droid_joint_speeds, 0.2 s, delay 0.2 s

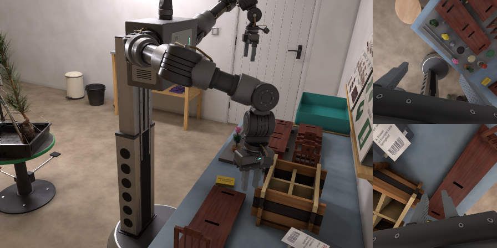R joints 97 45 -116 73 -71 10 -16, 579 -450 191, 0 0 -100, -71 -71 0, 28. L joints 149 55 -126 136 -78 33 -166, 359 360 423, 0 0 -100, 50 -87 0, 110. Torso joints 887. Base. Camera 695 -1256 732, -35 85 -40, 92 40 4

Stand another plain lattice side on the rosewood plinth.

[0.00, -0.01, 0.00, -0.02, 0.00, 0.01, 0.00, 0.74, 0.01, 0.00, 0.01, 0.01, 0.00, 0.01, 0.01, 0.00, 0.000, 0.000, 0.000, 0.32]
